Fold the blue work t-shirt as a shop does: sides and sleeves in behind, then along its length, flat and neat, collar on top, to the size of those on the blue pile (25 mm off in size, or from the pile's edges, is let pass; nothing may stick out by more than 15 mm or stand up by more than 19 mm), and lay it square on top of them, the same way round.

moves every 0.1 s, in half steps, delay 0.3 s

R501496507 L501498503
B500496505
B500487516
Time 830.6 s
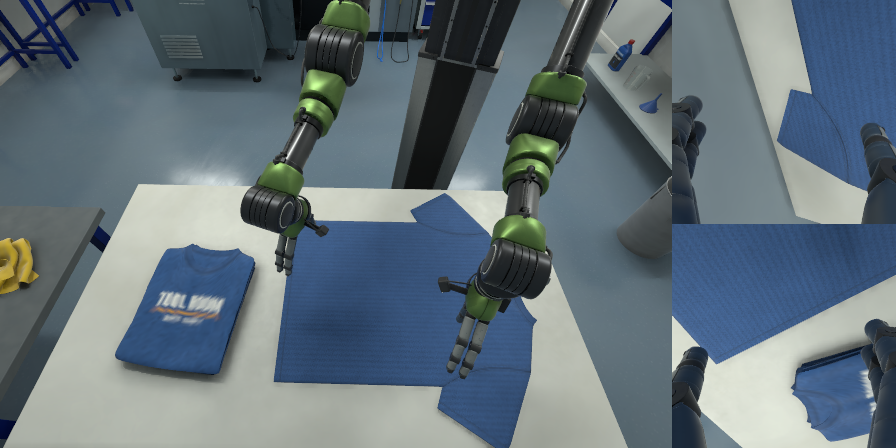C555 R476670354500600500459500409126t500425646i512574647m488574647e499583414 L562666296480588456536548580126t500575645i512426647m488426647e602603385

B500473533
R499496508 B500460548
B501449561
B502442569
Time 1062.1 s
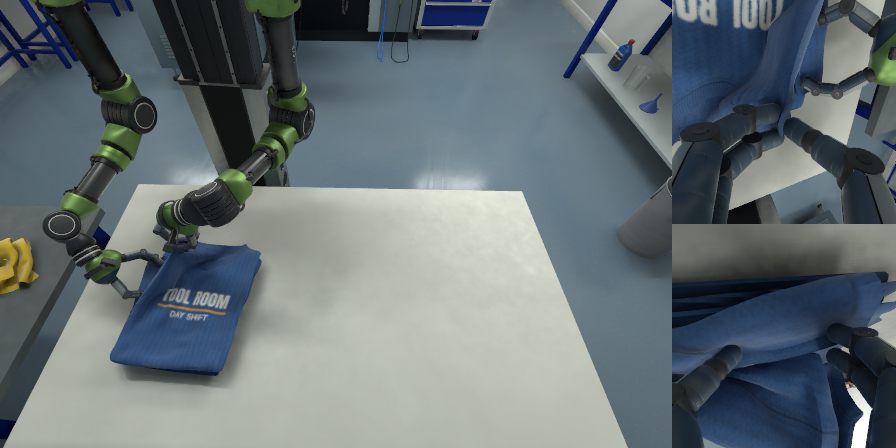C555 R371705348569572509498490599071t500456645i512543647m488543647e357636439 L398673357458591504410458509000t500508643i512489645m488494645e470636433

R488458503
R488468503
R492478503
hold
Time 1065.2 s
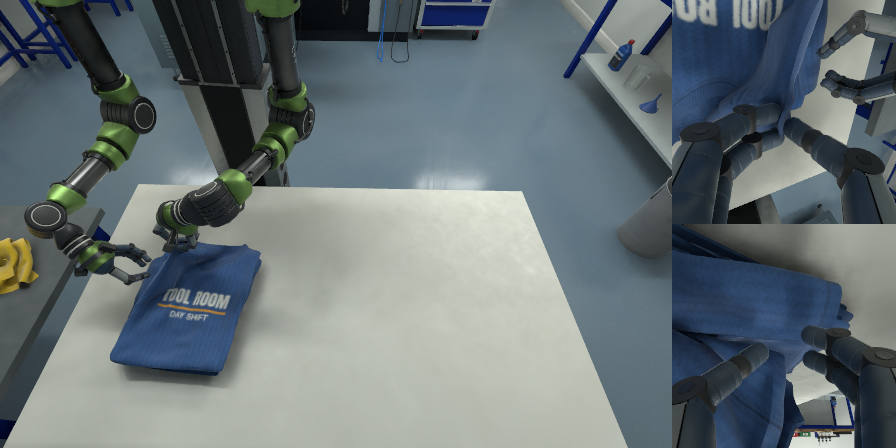C555 R369696351546587519455504589023t500481643i512521645m488521645e357636439 L398673357458591504410458509000t500508643i512489645m488494645e470636433

R502494510476454511500
R502494510476454511500t500499500
R502496510476454511500
R503496508476454511500
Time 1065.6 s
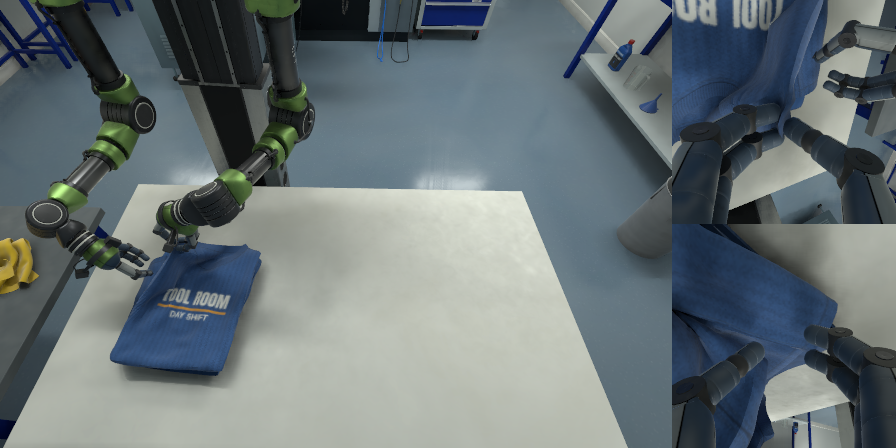C555 R368696353535592518434510574033t500475646i512525647m488525646e357636439 L398673357458591504410458509000t500508643i512489645m488494645e470636433

R503494508475454509500
R503494508475454507500
R505494509475454507500
R505496509475456507500
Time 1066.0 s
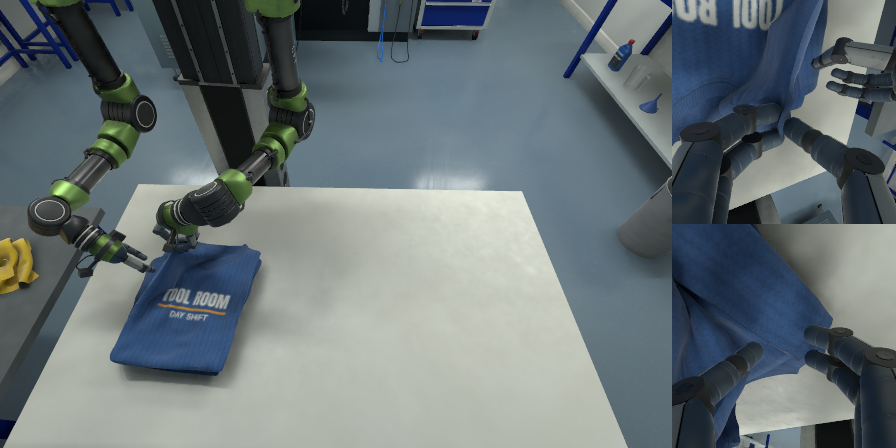C555 R369695354525596513417514554034t500474646i512525646m488525646e357636440 L398673357458591504410458509000t500508643i512489645m488494645e470636433

R503494508476458505500
R503494508479464504500
R501496507484468502500
R502498505488478502500
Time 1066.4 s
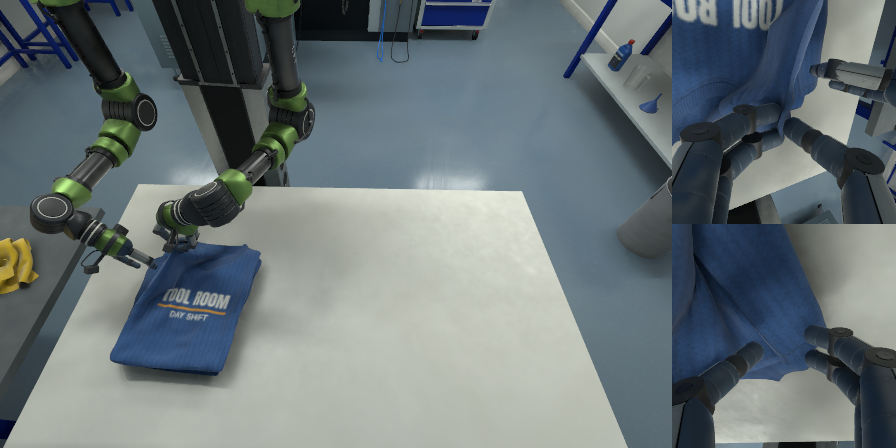C555 R369695354519598505406517530034t500474646i512525646m488525646e357636441 L398673357458591504410458509000t500508643i512489645m488494645e470636433

R501498503491484501500
R501498503
hold
hold
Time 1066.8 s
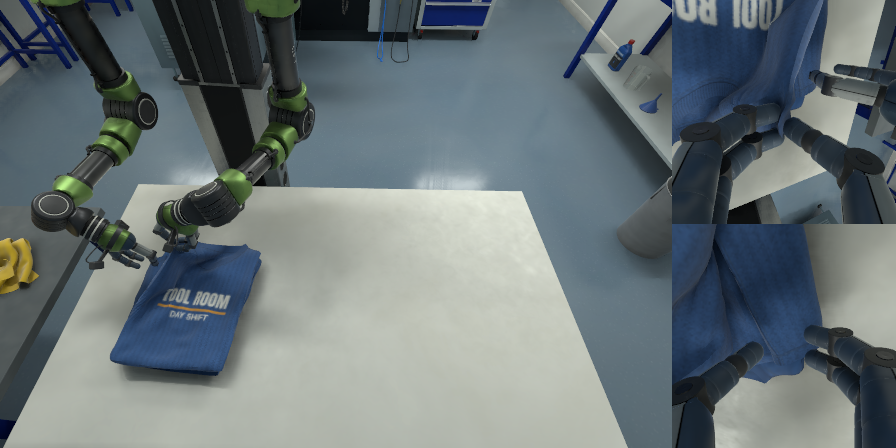C555 R369694355517598500402517513034t500474646i512525646m488525646e357636442 L398673357458591504410458509000t500508643i512489645m488494645e470636433

hold
R502500501 L502498501499500502500
R505500498501500503500 L504498500
R511502496500500504500 L507498499
R516504494501500509500 L510498498501500503500
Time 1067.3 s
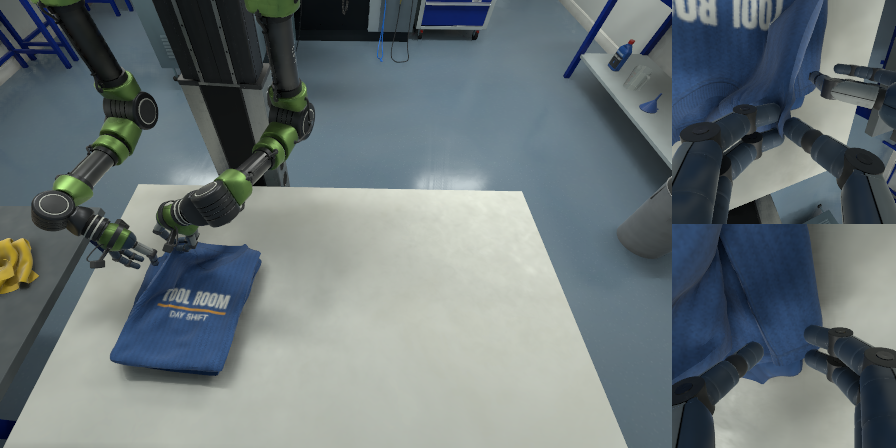C555 R369694355518598498402518510034t500474646i512525646m488525646e357636443 L398673357458591504410458509000t500508643i512489645m488494645e470636433

R521508492500500511500 L511498496
R524510491501500513500 L512496497500500504500
R524512491501500513500 L515496496
R521514492501500513500 L515496496500500504500
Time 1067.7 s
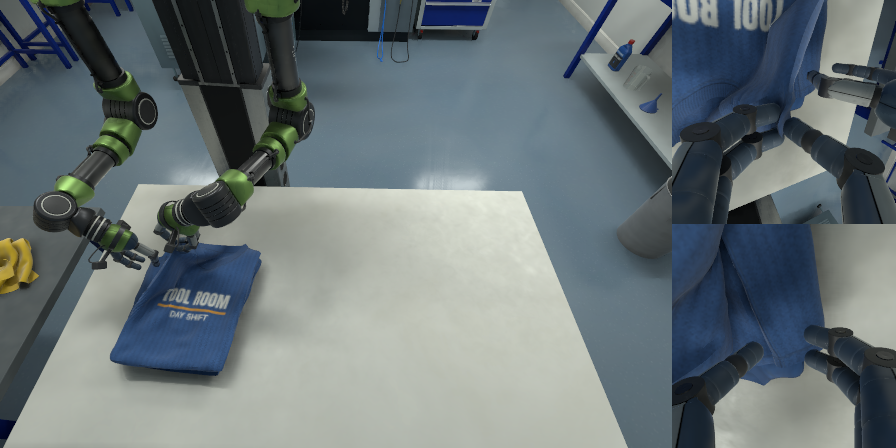C555 R370695355516599499402516510034t500474646i512525646m488525646e357636442 L399673357458590504410457509000t500508643i512489645m488494645e470636434

R518516495501500513500 L515496496
R515516496501500513500 L515496496500500504500
R510518498501500513500 L513496495
R507520499502500512500 L512496497
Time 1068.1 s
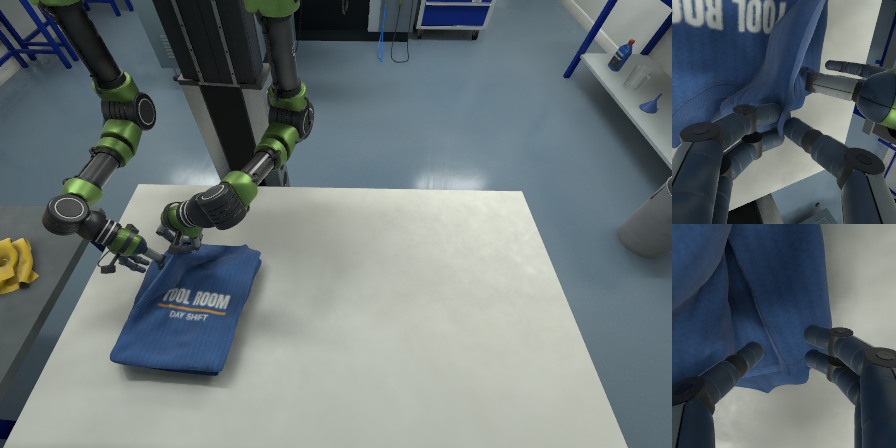C555 R374697353508600499401508510034t500474646i512525646m488525646e357636441 L401672356456590504411456509000t500508643i512489645m488494645e469636434

R504522500502500512500 L510498498501500503500
R502524501501500509500 L507498499
R502522501501500509500
R501522503
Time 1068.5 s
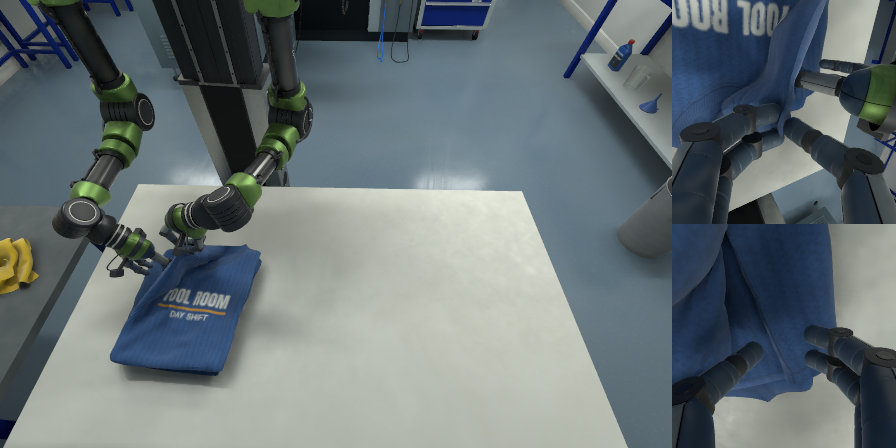C555 R375699352501600500401501510034t500474646i512525646m488525646e356636440 L403672355454589505412454509000t500508643i512489645m488494645e469636434

R502516501500500504500
R501510503
R499506502499500502500
R497502503499500502500
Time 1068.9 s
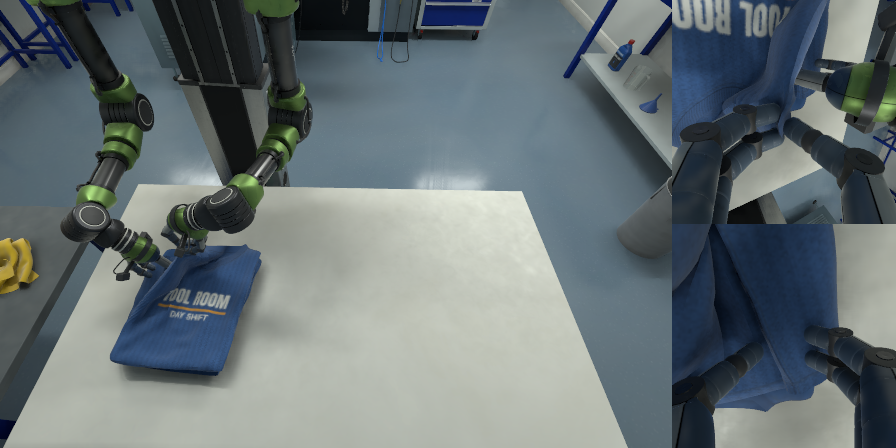C555 R375703352496600501401496510034t500474646i512525646m488525646e356636439 L404672355453588505412453509000t500508643i512489645m488494645e468636433

R492500503
R487500505
R483500504
R481500503
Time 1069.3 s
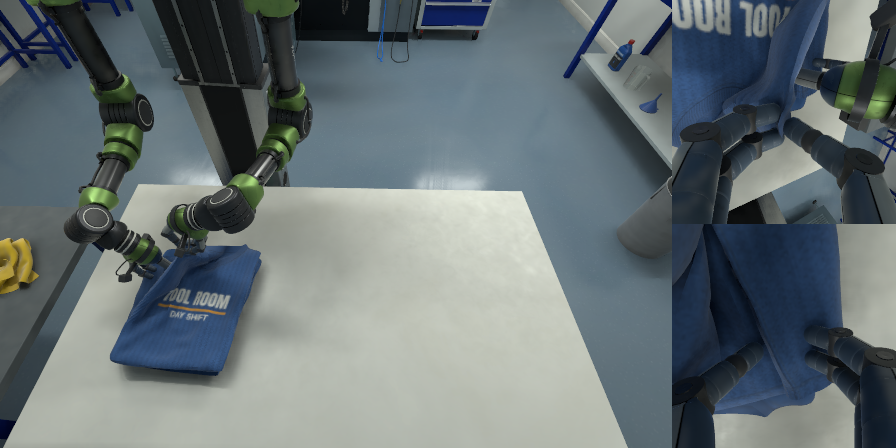C555 R375705352495600501401495510034t500474646i512525646m488525646e356636439 L404672355453588505412453509000t500508643i512489645m488494645e468636433

R484498502
R488498503
hold
R497500503
